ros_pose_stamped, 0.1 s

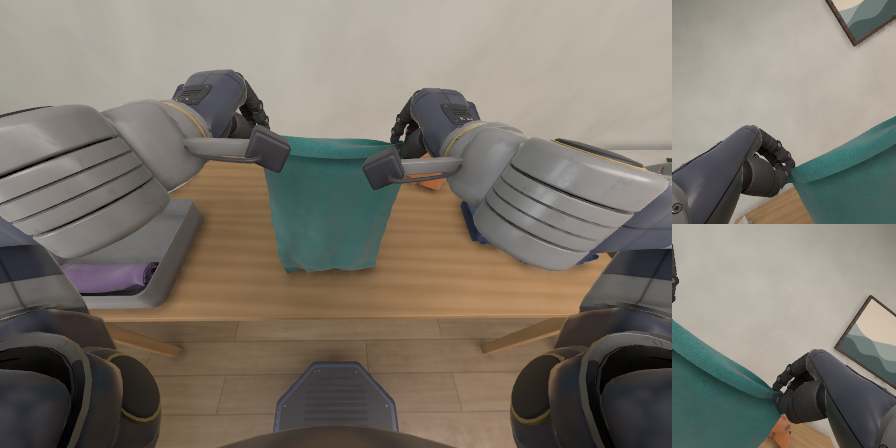R 425 -105 1227, 61 11 -79, 79 -2 61, 0, tips 18 41 124, 25 56 126, 3 52 125, -13 47 121, -28 49 109. L 424 117 1247, 61 -10 -79, -79 -1 -61, 0, tips 14 -49 121, 24 -55 126, 4 -56 126, -13 -48 121, -28 -51 109. Base. Head 0 52. Camera 108 0 1427, 62 0 -79, 0 -100 0
right_pose: {position: {x: 0.4248, y: -0.1050, z: 1.2275}, orientation: {x: 0.661, y: 0.676, z: 0.265, w: 0.190}}
right_gripper: {position: 0.0000}
right_thumb: {thumb_x: 0.0184, thumb_y: 0.0410, thumb_z: 0.1236}
right_index: {index_x: 0.0251, index_y: 0.0562, index_z: 0.1265}
right_middle: {middle_x: 0.0029, middle_y: 0.0522, middle_z: 0.1253}
right_ring: {ring_x: -0.0125, ring_y: 0.0470, ring_z: 0.1211}
right_little: {little_x: -0.0278, little_y: 0.0493, little_z: 0.1093}
left_pose: {position: {x: 0.4238, y: 0.1170, z: 1.2468}, orientation: {x: -0.661, y: 0.676, z: -0.263, w: 0.195}}
left_gripper: {position: 0.0000}
left_thumb: {thumb_x: 0.0137, thumb_y: -0.0485, thumb_z: 0.1210}
left_index: {index_x: 0.0242, index_y: -0.0548, index_z: 0.1260}
left_middle: {middle_x: 0.0038, middle_y: -0.0560, middle_z: 0.1259}
left_ring: {ring_x: -0.0128, ring_y: -0.0482, ring_z: 0.1213}
left_little: {little_x: -0.0277, little_y: -0.0508, little_z: 0.1095}
base: {forward: 0.0000, left: 0.0000, turn_left: 0.000}
head: {pan: -0.002, tilt: 0.902}

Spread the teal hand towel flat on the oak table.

right_pose: {position: {x: 0.4427, y: -0.1052, z: 1.2186}, orientation: {x: 0.660, y: 0.676, z: 0.266, w: 0.190}}
right_thumb: {thumb_x: 0.0189, thumb_y: 0.0659, thumb_z: 0.1115}
right_index: {index_x: 0.0199, index_y: 0.0375, index_z: 0.1183}
right_middle: {middle_x: 0.0042, middle_y: 0.0443, middle_z: 0.1211}
right_little: {little_x: -0.0277, little_y: 0.0492, little_z: 0.1093}
left_pose: {position: {x: 0.4413, y: 0.1176, z: 1.2387}, orientation: {x: -0.661, y: 0.675, z: -0.264, w: 0.195}}
left_thumb: {thumb_x: 0.0186, thumb_y: -0.0662, thumb_z: 0.1120}
left_index: {index_x: 0.0197, index_y: -0.0387, index_z: 0.1190}
left_middle: {middle_x: 0.0049, middle_y: -0.0467, middle_z: 0.1210}
left_little: {little_x: -0.0276, little_y: -0.0508, little_z: 0.1095}
base: {forward: 0.0000, left: 0.0001, turn_left: 0.000}
head: {pan: 0.000, tilt: 0.902}
